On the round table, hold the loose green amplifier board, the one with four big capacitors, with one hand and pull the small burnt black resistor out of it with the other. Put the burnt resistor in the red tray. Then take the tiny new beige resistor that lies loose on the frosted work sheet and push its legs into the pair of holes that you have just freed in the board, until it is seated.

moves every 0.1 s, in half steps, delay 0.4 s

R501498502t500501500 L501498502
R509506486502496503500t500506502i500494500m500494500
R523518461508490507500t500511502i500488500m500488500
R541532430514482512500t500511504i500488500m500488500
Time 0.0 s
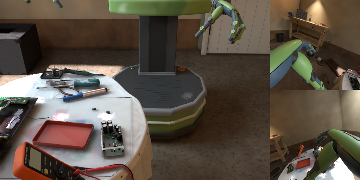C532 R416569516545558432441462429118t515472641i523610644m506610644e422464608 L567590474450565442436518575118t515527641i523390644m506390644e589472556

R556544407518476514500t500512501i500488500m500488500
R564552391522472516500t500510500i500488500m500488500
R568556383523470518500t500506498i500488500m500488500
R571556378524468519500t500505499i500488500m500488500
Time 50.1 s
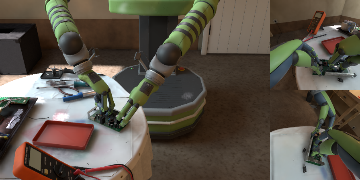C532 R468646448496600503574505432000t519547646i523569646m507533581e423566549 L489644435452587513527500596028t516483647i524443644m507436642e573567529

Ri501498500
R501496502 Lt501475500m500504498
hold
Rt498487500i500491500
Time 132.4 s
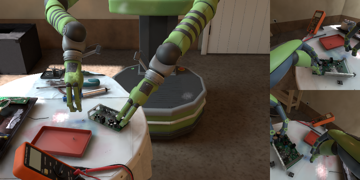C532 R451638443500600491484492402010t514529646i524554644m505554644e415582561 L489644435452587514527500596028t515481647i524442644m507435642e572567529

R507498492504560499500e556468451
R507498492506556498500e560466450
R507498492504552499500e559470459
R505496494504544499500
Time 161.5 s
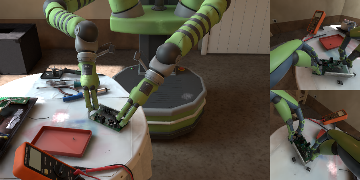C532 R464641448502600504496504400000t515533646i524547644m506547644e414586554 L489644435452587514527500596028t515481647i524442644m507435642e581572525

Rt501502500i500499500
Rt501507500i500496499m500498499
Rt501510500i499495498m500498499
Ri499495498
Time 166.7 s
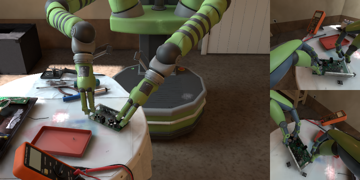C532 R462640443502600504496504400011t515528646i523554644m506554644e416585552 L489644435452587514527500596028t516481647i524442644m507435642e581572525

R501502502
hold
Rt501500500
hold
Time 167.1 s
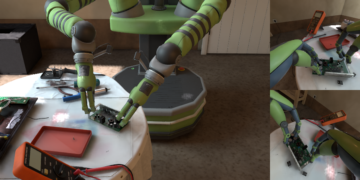C532 R462640444502600504496504400011t515528646i523554644m506554644e416585553 L489644435452587514527500596028t516481647i524442644m507435642e581572525

R500500500
hold
R500500497
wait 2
R500500500
Rt499500500
hold
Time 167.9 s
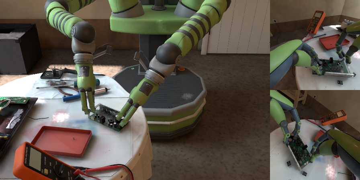C532 R462640444502600504496504400011t515528646i523554644m506554644e416585552 L489644435452587514527500596028t516481647i524442644m507435642e581572525

hold
R501496502t500501500
R501494502 Lt501473499
R501492502
R500492500
R500492500
hold
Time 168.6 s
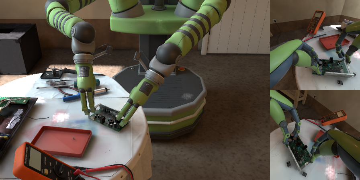C532 R462640444502600504496504400011t515528646i523554644m506554644e416585552 L489644435452587514527500596028t516481647i524442644m507435642e581572525

hold
hold
R502498506
R503498510
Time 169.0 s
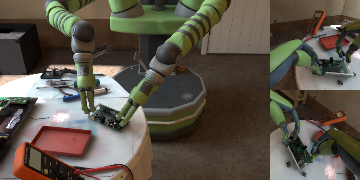C532 R462639443502600504496504400011t515528646i523554644m506554644e416585552 L489644435452587514527500596028t515481647i524442644m507435642e581572525

R503500510
R503502508
R502504503
Re504514499
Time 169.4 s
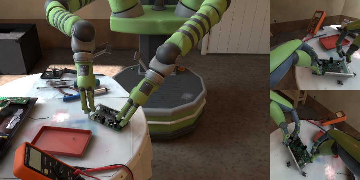C532 R462639444502600504496504400011t515528646i523554644m506554644e416585553 L489644435452587514527500596028t515481647i524442644m507435642e581572525

R501502502
R501500502500502500500
R500500500500510500500
R500500500500522500500
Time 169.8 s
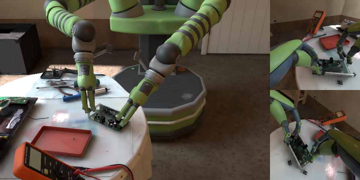C532 R462640445502600504496504400011t515528646i523554644m506554644e415585553 L489644435452587514527500596028t515481647i524442644m507435642e581572525

R500500500500530500500t500499500
R498498501498532501500
R498498501498534501500
R498498501498532501500t501500500
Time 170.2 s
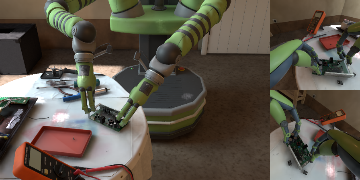C532 R462640445503600504491504400011t515528646i523554644m506554644e416586553 L489644435452587514527500596028t515481647i524442644m507435642e581572525

R501498502500524500500
hold
hold
hold
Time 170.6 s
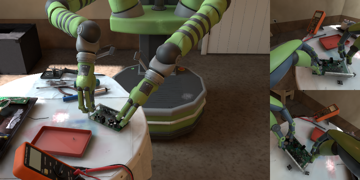C532 R461640445503600503470503405011t515528646i523554644m506554644e417585552 L489644435452587514527500596028t515481647i524442644m507435642e581572525

hold
R501496502
R501490502
R501478502e502498499
R500466500
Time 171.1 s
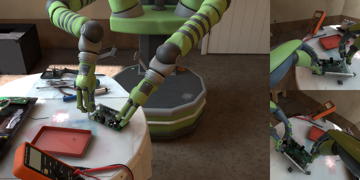C532 R461640445504600503467504406011t515528646i523554644m506554644e418585551 L489644435452587514527500596028t515481647i524442644m507435642e581572525

R501456502
R501452502
R501462502
hold
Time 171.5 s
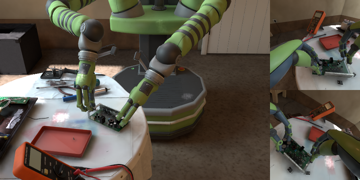C532 R461637445504600503467504406011t515528646i523554644m506554644e418584551 L489644435452587514527500596028t515481647i524442644m507435642e581572525

hold
hold
hold
Rt499498500i500503500m500499500
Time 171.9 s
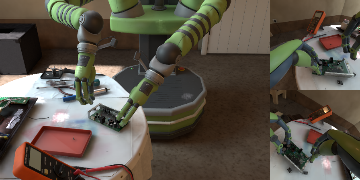C532 R461631445504600503467504406011t515528646i523554644m506554644e418580551 L489644435452587514527500596028t515481647i524442644m507435642e581572525

Rt499488502i500517504m499493494
Rt500471501i498535504m499480471
Rt501458498i495545501m500479450
Rt501458494i493538497m501489450
Rt501475495i494523496m501499473
Rt500487496m501499490
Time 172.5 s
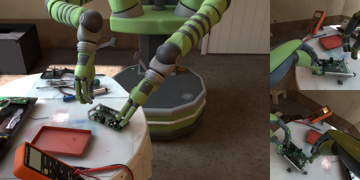C532 R461631445504600503467504406020t515522648i523564647m505549640e418580551 L489644435452587514527500596028t515481647i524442644m507435642e581572525

Rt500493497m501501494
Rt499495498
R502498503498494504500t500505500i500495499
R504498505496486508500t500512503i500489500
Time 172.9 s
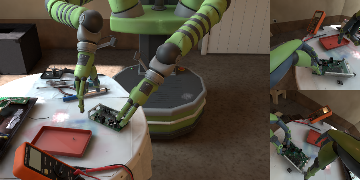C532 R461631445504600503467504406078t516478643i516608645m506533586e418580551 L489644435452587514527500596028t515481647i524442644m507435642e581572525

R505498506493476515500t500513504i500489500e490502507
R506496508491470519500t500513501i500488500e487502509
R509496508490466520500i500489500
R509496508490466520500i500489500
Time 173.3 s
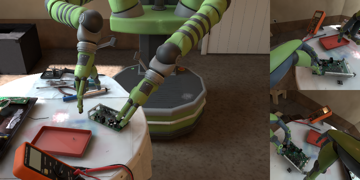C532 R461631445503600502468503405078t516477642i515606644m507534581e417580551 L489644435452587514527500596028t515481647i524442644m507435642e581572525

R507498510490466520500t499504500i499488500
R507498510490466520500t499504501i499488500
R507496510490466520500t500506499i500488500
R507498510490466520500t500507499i500488500e482500516
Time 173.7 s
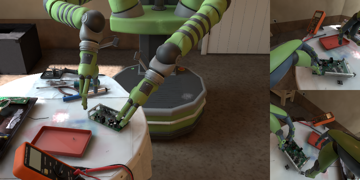C532 R462631446492600497485496401055t516493644i515591644m507534581e414580553 L489644435452587514527500596028t515481647i524442644m507435642e581572525

R506498511490466520500t500505500i500487500
R504498509490466520500t500508501i500487500
R506498511490466520500t500511501i500494500
R506498511490466520500t500511501i501494499
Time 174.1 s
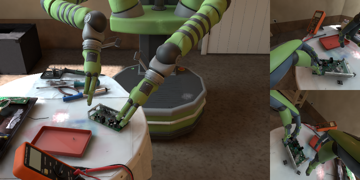C532 R462631447482598488506489401044t515496645i515576644m507534581e411578555 L489644435452587514527500596028t515481647i524442644m507435642e581572525

R504498512490466520500t499511501i500496500
R506500511491466522500t499512501
R506500511491466522500t499512500e485494513
R504502512490466520500t499508500
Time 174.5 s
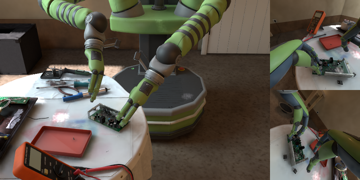C532 R462630448473593477529485406028t516506646i515563644m507535580e408577558 L489644435452587514527500596028t515481647i524442644m507435642e581572525

R504506512490466520500t499502500i501496498m500498499
R504508512490466520500t498502500i500500499m500498501
R504510512490466520500t498501500i500500499
R503512515490466520500t498505501i500498500m500498499
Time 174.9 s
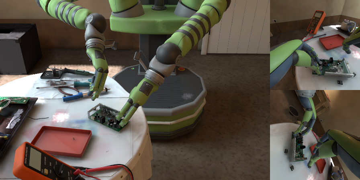C532 R463630449467588466549485414016t517517647i515560644m507536580e405575561 L489644435452587514527500596028t515481647i524442644m507435642e581572525

R505512514490466520500t498505500m500499497 Lt502472500m499506498
R505512514490466520500m500499496
R502514513491466522500t499503500m500499496e486486515
R502514513491466522500m500499496e486484515
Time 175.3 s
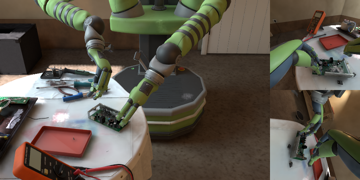C532 R463632450465582455565486425016t517516647i515559643m506536580e402574564 L489644435452587514527500596028t515481647i524442644m507435642e581572525

R502512513491466519500t499503500i500504501m500498503e489486513
R504510512491468519500i500501500m500498502e493484508
R503510510492472516500i500499500m501498499e495482506
R502510509493476515500i500498499m501499497e496482505
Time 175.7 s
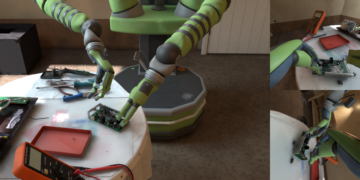C532 R464634451466575444580491440011t516520647i516556643m506536578e399571566 L489644435452587514527500596027t515481648i524442644m506436642e581572525

R500506507497484510500m501499496e496484505
R501502504498490504500i499504501m500499502
Ri499504501m500498503
hold
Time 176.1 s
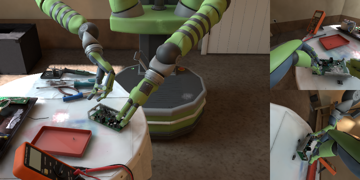C532 R464635452469569434590498456010t516521647i516556643m506535578e398569568 L489644435452587514527499596027t515481648i524442644m506436642e581572525

Rm500499502
Rt499501499m500499502
R501500502501502502500i500497500
R502506496503502508500i500498499
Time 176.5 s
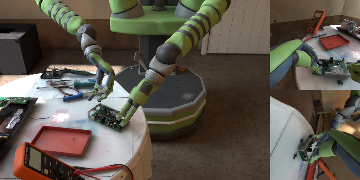C532 R464636453472567431592500461011t517521647i515559644m506535579e398568568 L489644435452587514527499596027t515481648i524442644m506436642e581573525

R504514492505502514500t499503500i501496499m500499499
R503520488507502517500t499501499i500499500m500499502
R503522488507502517500t499503499i500497499m500499499
R499520488t499501499i500500501m500499502
R497518490502502506500
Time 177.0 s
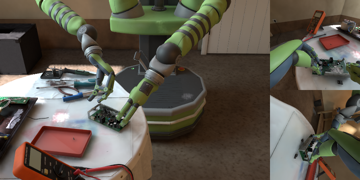C532 R464638452468567433592505461008t517523647i516557643m506534579e399567567 L489644435452587514527499596027t515481648i524442644m506436642e581573525

Ri500501501
Rm500500502
hold
R501500502
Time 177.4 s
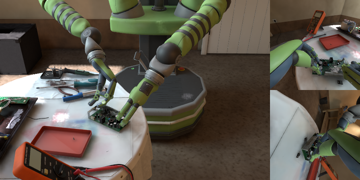C532 R464641450463567435591511460004t517526646i516557644m506534580e403566563 L489644435452587514527499596027t515481648i524442644m506436642e581573525

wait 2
R500500500
R498500501
hold
R498500501
hold
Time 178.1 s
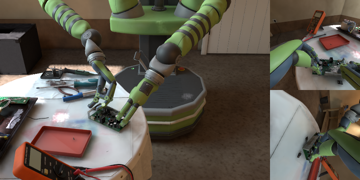C532 R464642450463566435591511460004t517527646i516558644m506534581e403566562 L489644435452587514527499596027t515481648i524442644m506436642e581573525

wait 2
Rt499502498i500497500
Rt499505498i500495500
Rt499505498i500495500
Rt498499499i499494500
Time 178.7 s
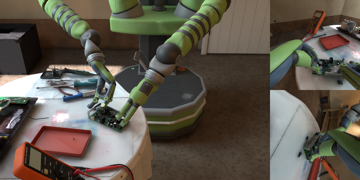C532 R463643450463566435591511460004t517527646i516557644m506534581e403567562 L489644435452587514527499596027t515481648i524442644m506436642e581573525

Rt498500499i499499500
Rt498504499i500496498m500499499
Rt499509499i501493496m500500496
R503498500t499510499i501492496
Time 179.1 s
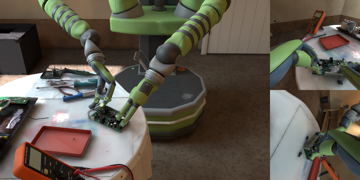C532 R463642450463566435591511460000t517533646i515553645m506534582e403567562 L489644435452587514527499596027t515481648i524442644m506436642e581573525

Rt499510499m501500496
Rt499506500i501497500m501500496
hold
Rm500500496
Rt499507500i500497499m500500496 Lt501473499m500505499
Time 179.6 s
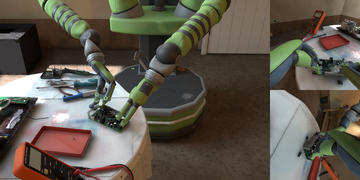C532 R463642450463566435591511460000t516535646i515549642m506535580e403566562 L489644435452587514527500596027t515481648i524442644m506436642e581573525

hold
Rm500500496
hold
hold
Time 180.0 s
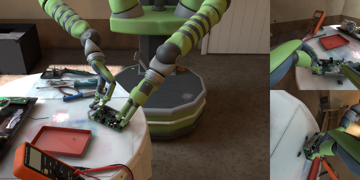C532 R463642450463566435591511460000t516534646i516548643m506535578e403566562 L489644435452587514527500596027t515481648i524442644m506435642e581573525

R504498505
R506494508
R510494507
R516494505m500500496
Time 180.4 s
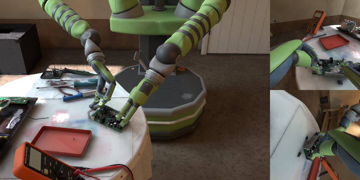C532 R463642450463566435591511460000t516534646i516548643m506535578e403566562 L489644435452587514527500596027t515481648i524442644m506435642e581573525

R516496501
R512498496t499500499i500500501m500499503
R505498494t499502499i500497501
R502498493
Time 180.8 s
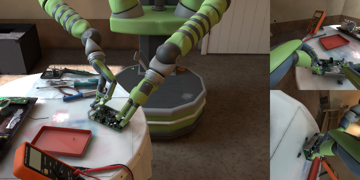C532 R465641451463566435591511460000t516536646i516548643m506535578e403566562 L489644435452587514527499596027t515481648i524442644m506435642e581573525

R500498493t499502500i500498499
R498498494t499506499i500494497m501499499
R499498496t499505500i500496498m501499496
Rm500500496
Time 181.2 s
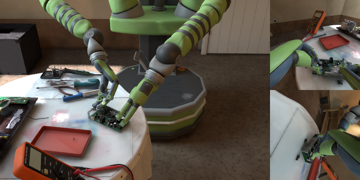C532 R466641450463566435591511460000t516535646i515548645m506534580e404566561 L489644435452587514527499596027t515481648i524442644m506435642e581572525

Rm500500496
R501498502m500500496 L501498502
hold
Rt499504499m500500496
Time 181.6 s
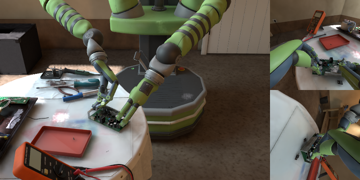C532 R466641449463567435591511460000t516535646i515548644m506534578e405566561 L489644435452587514527499596027t515481648i524442644m506435642e581572525

hold
hold
R501496504i500497499
R498496507
R492496509t499503499
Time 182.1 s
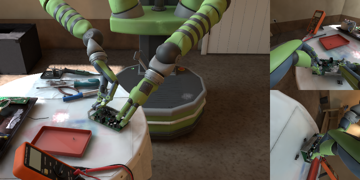C532 R466641449463566435591511460000t516536646i515548644m506535577e404566561 L489643435453587514527499596027t515481648i524442644m506435643e581572525

R488496507
R490498503
R496498498
Rm499499497
R505498496t499502499
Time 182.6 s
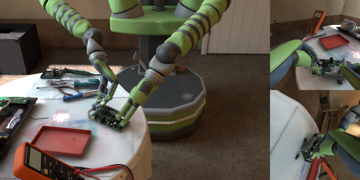C532 R465641450463566435591511460000t516537645i515548644m506535577e403565562 L489643435453587514527499596027t514481648i524442644m506435643e581572525

R505498496
Ri501497498
R505498496t499501499m499500498
Ri502497499
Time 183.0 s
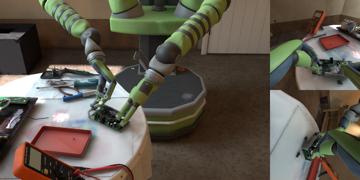C532 R464641449463567435591511460000t516537645i515548644m506535576e404565562 L489643435453587514528499596027t514481648i524442644m506435643e581572525

R504498499
Rm499499498
hold
Ri500496498
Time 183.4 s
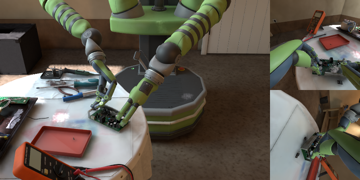C532 R464641449463567435591511460000t516537645i515549644m505535575e404565561 L489643435453587514528499596027t514481648i524442644m506435643e581572525

Rt499500499 Lt503473499m500505498
hold
Rt500498499i501498499m498500500
Rt499493500i500503500m498500503
Rt499487500i500508500m498499505
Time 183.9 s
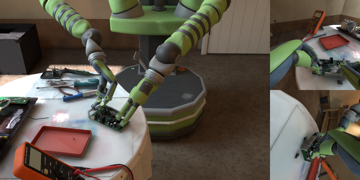C532 R465641448463566435591511460000t516537645i517549644m504534574e404565561 L489643435453587514528499596027t514481648i524442644m507435642e581572525

Rt499485500i500509500
Rm499500503
Rm499500503
R501496502t499496499i500501500
Rt499498499
hold
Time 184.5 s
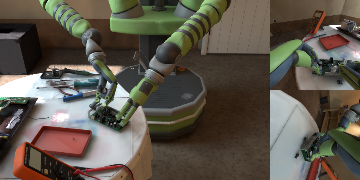C532 R465641448463567435591511460004t516527646i517558644m502533579e404565561 L489643435453587514528499596027t514481648i524442644m507435642e581572525

Ri500499500m499501501
Rt499498500 Lt504473499
Ri500499500
Ri500499500
hold
Ri500499500
R502494499m499501501
R502490493t499500500i500499500
R503490488
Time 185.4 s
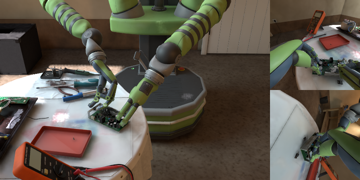C532 R465641448463566435591511460006t515525646i519560645m501533581e404565561 L489643435453587514528499596027t515481648i524442644m507435642e581572525

R505494484t500501500i500499500
R505500486
R504502492m499500501
R503504498
Ri500499500
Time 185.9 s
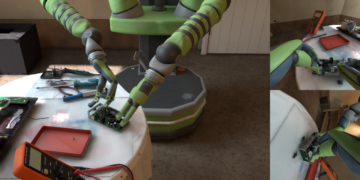C532 R465640447463566435591511460006t515525646i520560645m500533581e406564560 L489643435453587514528499596027t515481648i524442644m507435642e581572525

hold
R500500500500502500500
R502500499500512500500i500499499
R505500496500524500500m499501500
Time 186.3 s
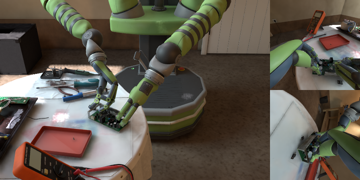C532 R465641445463567435591511460006t515526646i520560645m499533581e406565559 L489643435453587514528499596027t515481648i524442644m507435642e581572525

R506498495500534500500
R504498495500538500500
R504498495498538501500
R502498493498538501500
